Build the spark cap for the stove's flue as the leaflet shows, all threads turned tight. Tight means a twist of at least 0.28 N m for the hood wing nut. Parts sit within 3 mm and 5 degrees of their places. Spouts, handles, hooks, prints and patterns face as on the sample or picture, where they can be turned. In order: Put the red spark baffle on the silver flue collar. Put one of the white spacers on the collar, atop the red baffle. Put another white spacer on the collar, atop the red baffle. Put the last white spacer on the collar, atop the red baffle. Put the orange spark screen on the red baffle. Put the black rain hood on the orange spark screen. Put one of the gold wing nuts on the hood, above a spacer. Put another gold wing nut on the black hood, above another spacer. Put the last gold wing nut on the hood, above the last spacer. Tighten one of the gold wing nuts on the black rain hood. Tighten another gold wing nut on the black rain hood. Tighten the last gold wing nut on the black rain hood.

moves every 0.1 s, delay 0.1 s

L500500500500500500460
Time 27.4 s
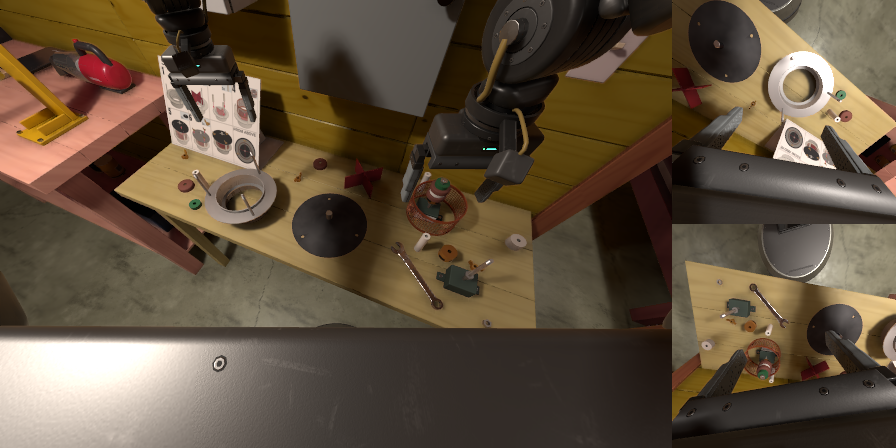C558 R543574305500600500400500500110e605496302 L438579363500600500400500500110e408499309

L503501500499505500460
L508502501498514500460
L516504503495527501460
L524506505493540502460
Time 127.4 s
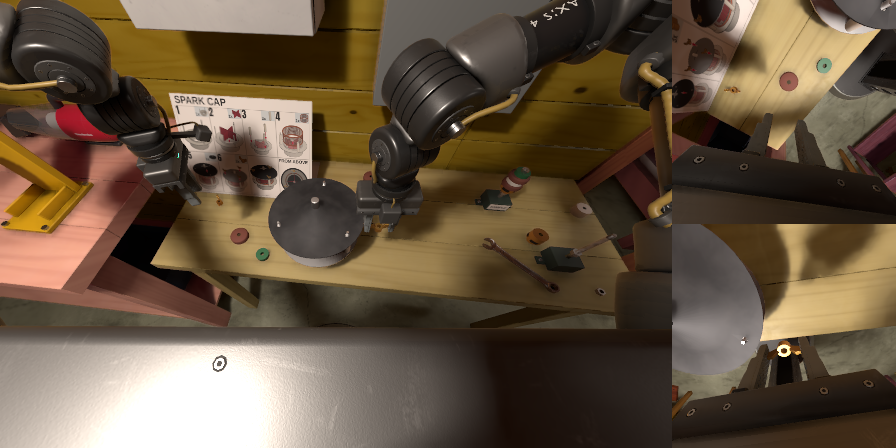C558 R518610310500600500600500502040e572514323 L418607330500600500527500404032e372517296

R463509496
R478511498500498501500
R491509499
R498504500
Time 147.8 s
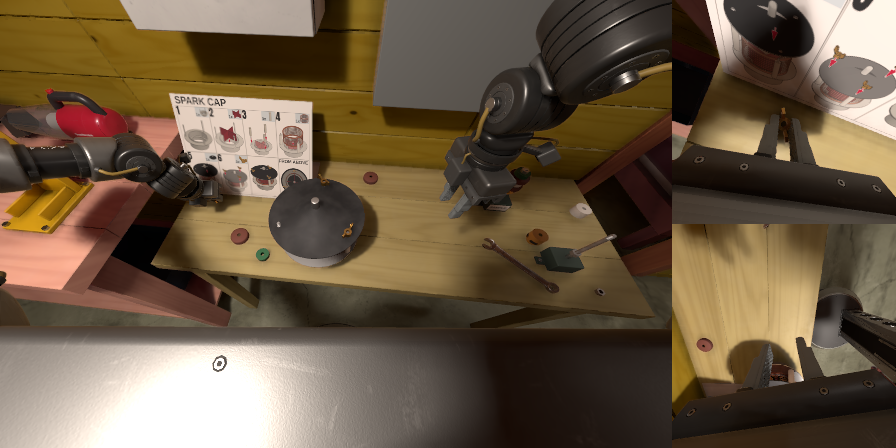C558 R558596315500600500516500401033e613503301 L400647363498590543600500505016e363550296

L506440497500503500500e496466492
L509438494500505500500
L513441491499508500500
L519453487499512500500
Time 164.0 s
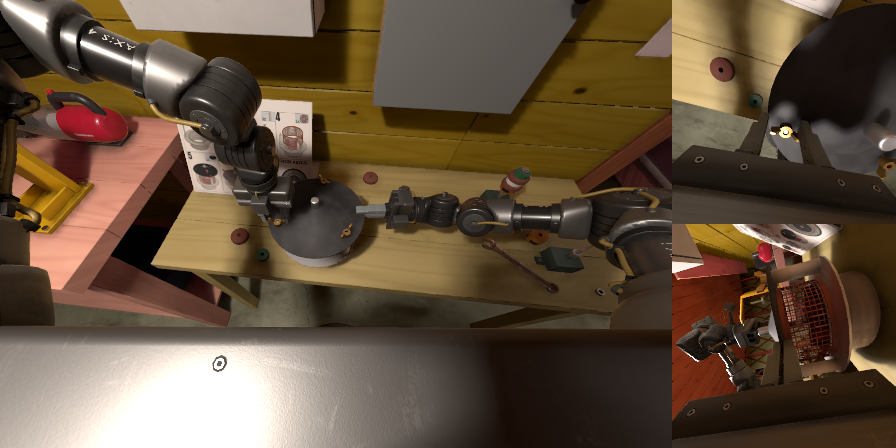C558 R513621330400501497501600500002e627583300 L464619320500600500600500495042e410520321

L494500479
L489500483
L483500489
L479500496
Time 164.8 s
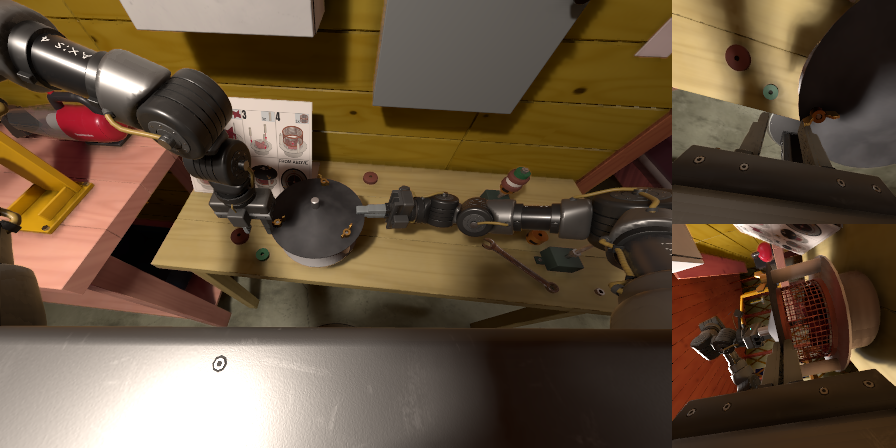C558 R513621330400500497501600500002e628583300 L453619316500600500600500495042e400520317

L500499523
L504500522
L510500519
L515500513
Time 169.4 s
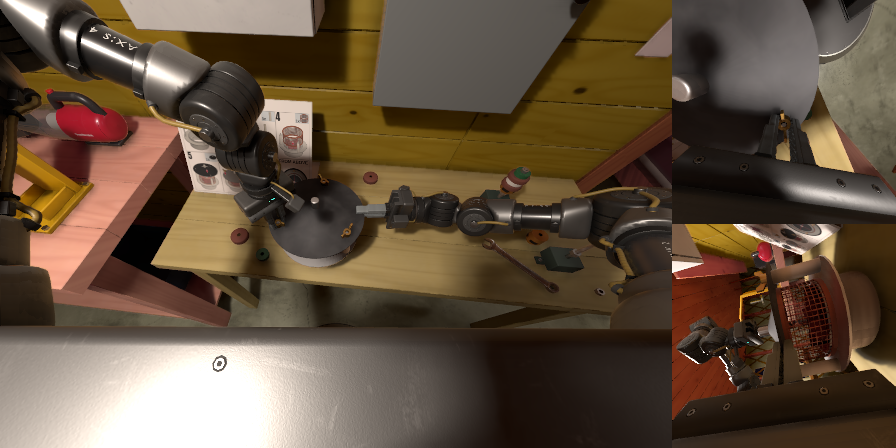C558 R513621330400501497501600500002e627583300 L465619319500600500426500432027e412518321

hold
hold
L500497500
L500489500
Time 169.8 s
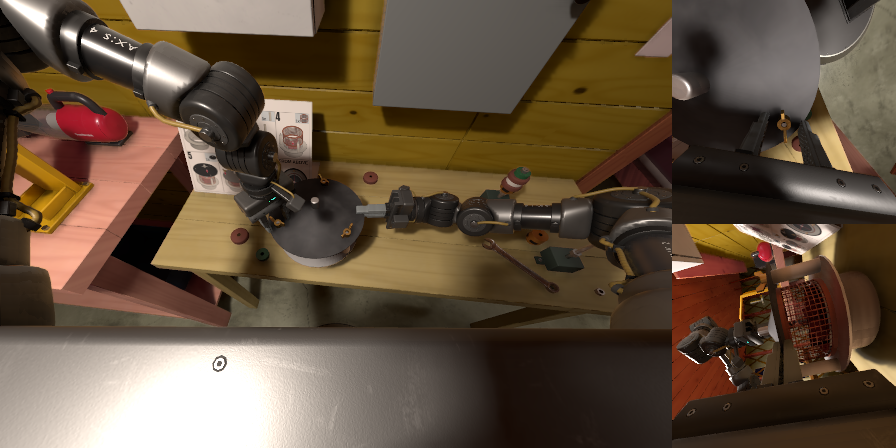C558 R513621330400501497501600500002e627583300 L465619320500600500427500432042e412518321

L500479500501499500500
L502466501500495500500e496472487
L504459505500488500500e498468484
L509461511500474500500e502473487
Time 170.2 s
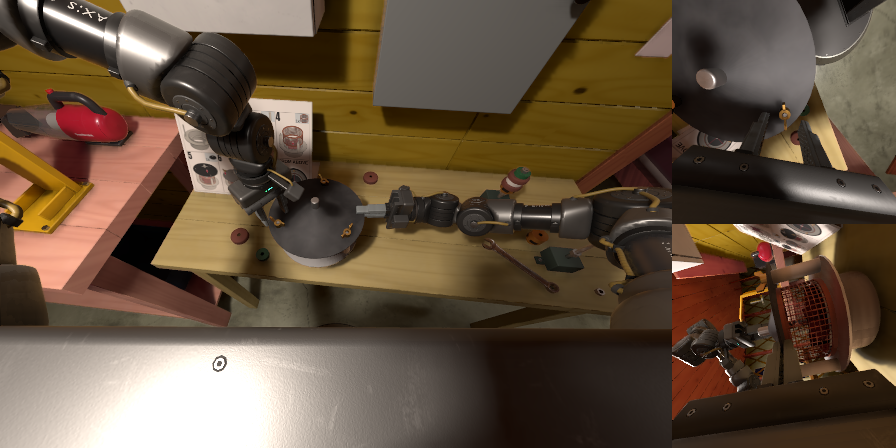C558 R513621330400501497501600500002e627583300 L465607320500600500432500426042e411509317

L513470515500461500500e508483493
L517483520500450500500e514493500
L519492523500444500500e517501505
L520498524500441499500e519507508
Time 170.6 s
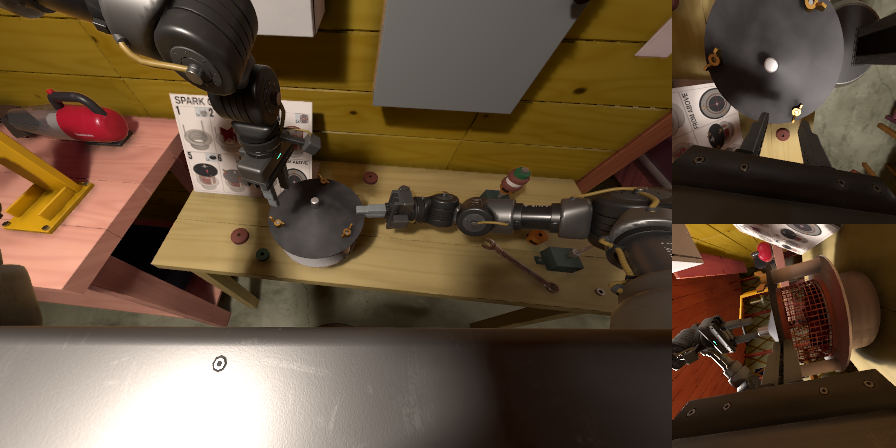C558 R513621330400501497501600500002e627583300 L471599328500600500488500401042e415505316

L520500523500441499500
L520501522500440500500
L520501522500440500500
L520502522501440500500
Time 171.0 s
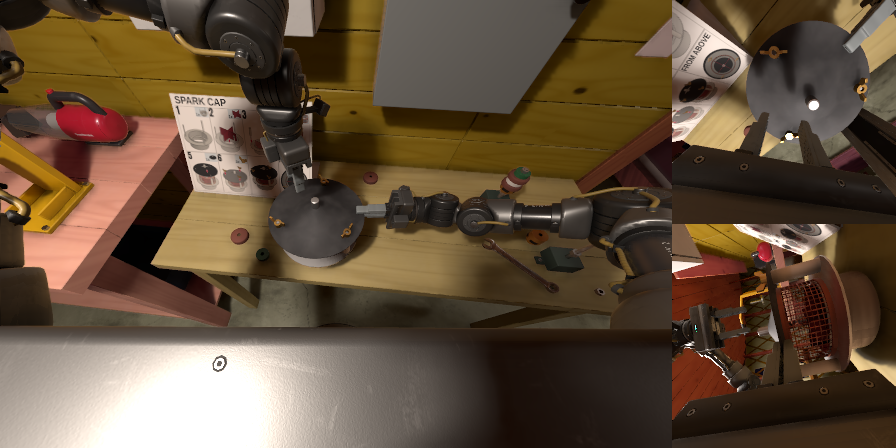C558 R513621330400501497501600500002e627583300 L479599337500600500564500423042e423509319

L520503522501441500500e524505505
L521504522501440500500e527503503
L520503522501441500500e526506504
L520504522500440500500e527506503
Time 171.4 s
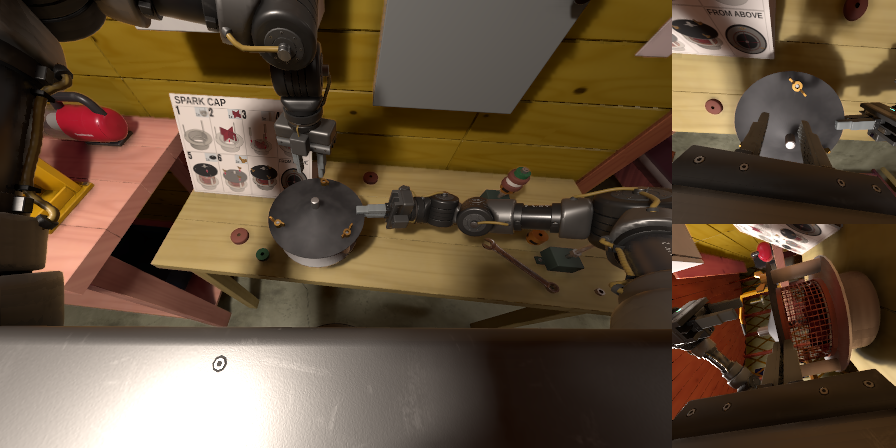C558 R513621330400501497501600500002e627583300 L487600346500600500600500493042e433512322

L520504523500440499500e527507503
L521504523500440500500e528507501
L520506521500442500500e528513503
L519512520501445500500e527520505
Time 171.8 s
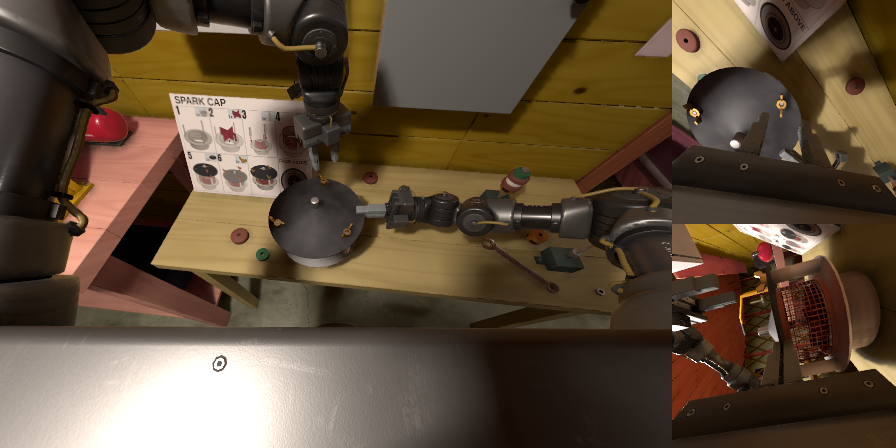C558 R513621330400501497501600500002e627583300 L495602354500600500573500568042e445516323

L515519517501454500500e523519504
L510522512501469500500e517515503
L505519506500484500500e509511502
L502512502
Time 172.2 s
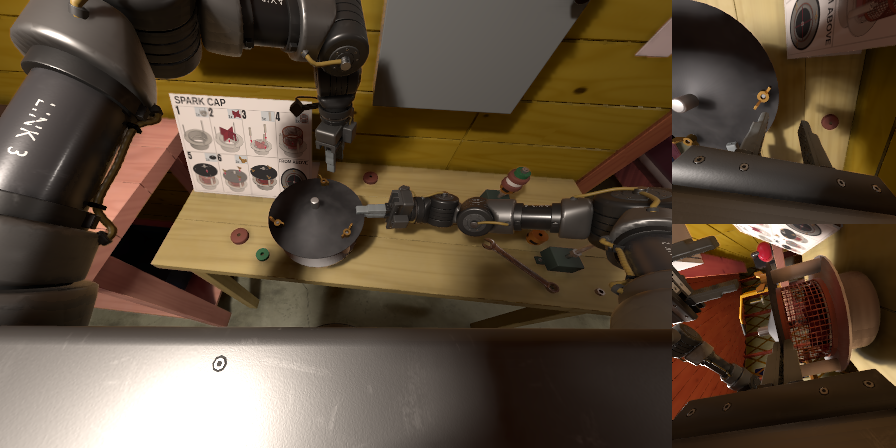C558 R513621330400501497501600500002e627583300 L500610360500600500535500594042e452522324

hold
L500501500
L500501500
hold
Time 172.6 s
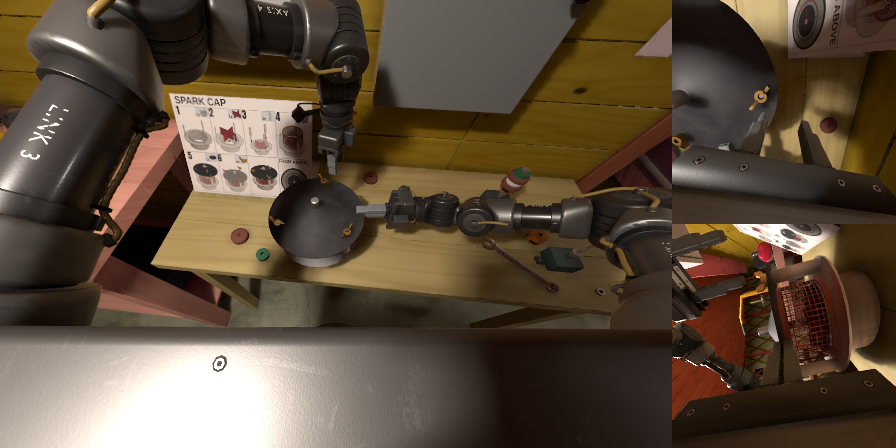C558 R513621330400501497501600500002e627583300 L500611360500600500534500594042e452523324

hold
hold
L501507498
L503514497
L503519497
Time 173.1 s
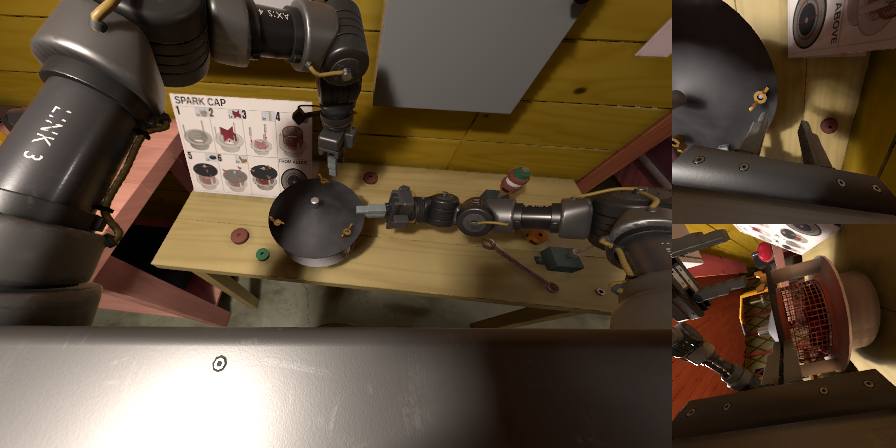C558 R513621330400501497501600500002e627583300 L501614359500600500534500594042e452525325

L501518498
L499512495
L497505491
L494500486
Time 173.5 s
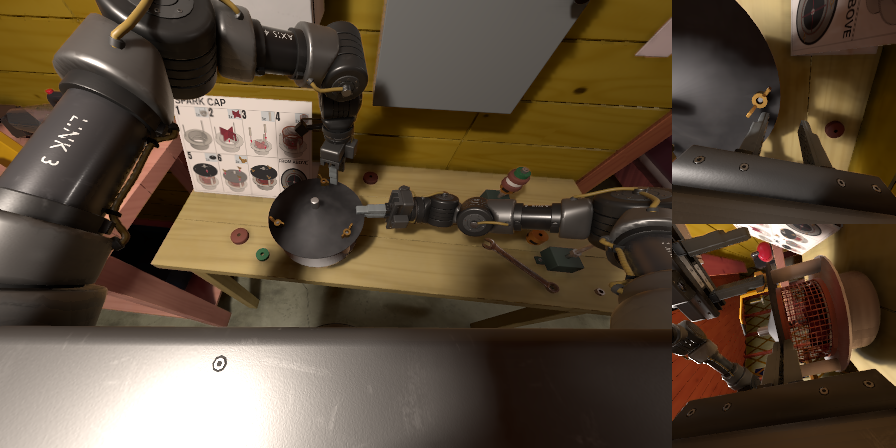C558 R513621330400501497501600500002e627583300 L500619357500600500534500594042e451528326

L491499484
L486500487
L482500492
L480500499
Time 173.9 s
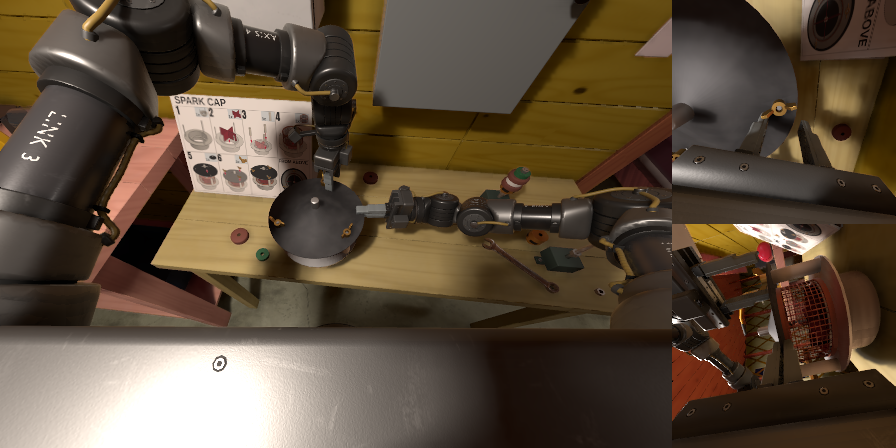C558 R513621330400501497501600500002e627583300 L496619352500600500534500594041e444527327

L479500505
L480500509
L482500513
L490499516500500500500
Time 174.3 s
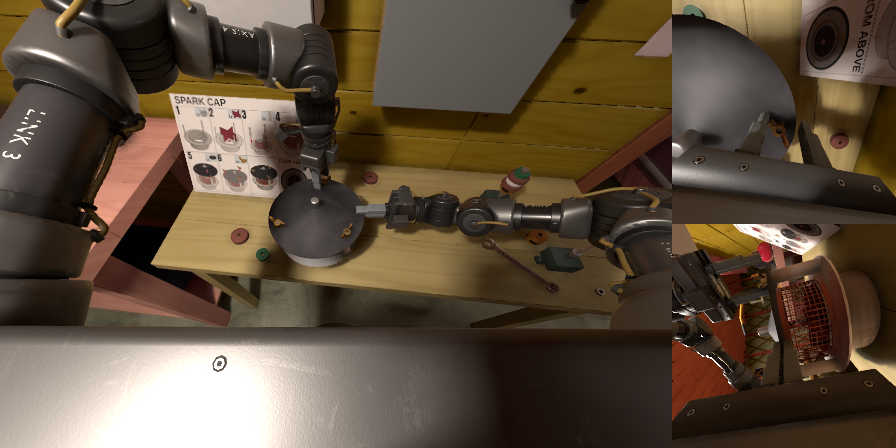C558 R513621330400501497501600500002e628583300 L488619355500600500534500594042e438527327

L497500520
L505500520
L510500518
L516500512
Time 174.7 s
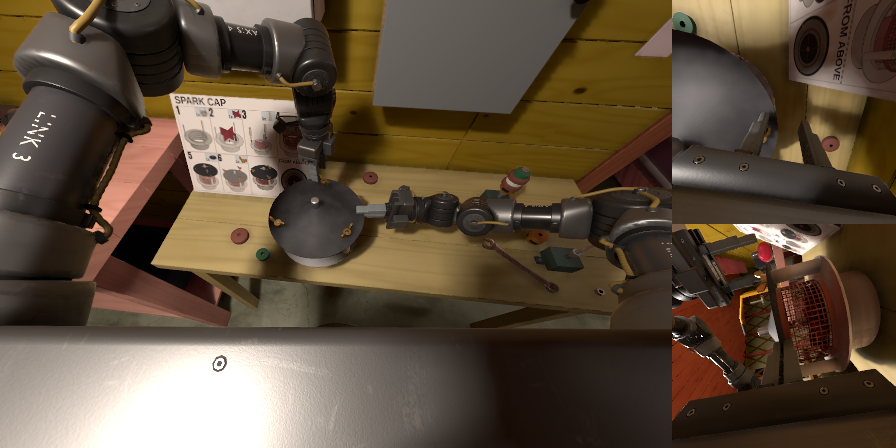C558 R513621330400501497501600500002e627583300 L489619363500600500534500594042e443528327

L519500505e522499497
L521500498
L521499494
L520499490
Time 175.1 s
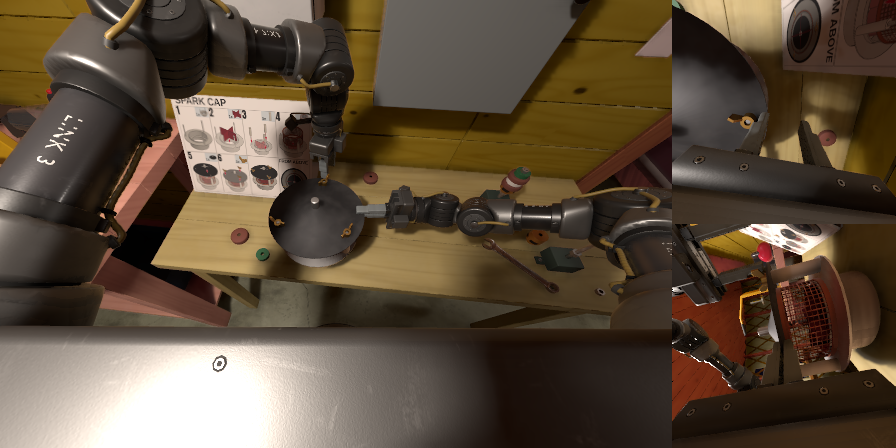C558 R513621330400501498501600500002e628583300 L496619363500600500534500594042e451528326

L516500486
L507500482
L500500480
L493500480
